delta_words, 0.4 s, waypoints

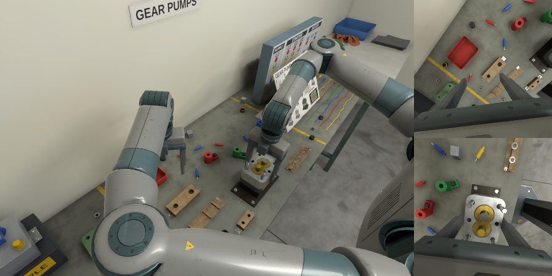R 226 685 555, 0 100 0, 76 0 -65, 96. L -109 605 475, 0 100 0, 99 0 16, 98. Base. Camera 777, 3 69 72, 100 -4 0

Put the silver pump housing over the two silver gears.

R tipaway 0 open 12 L right 0 ccw 1 B500500500
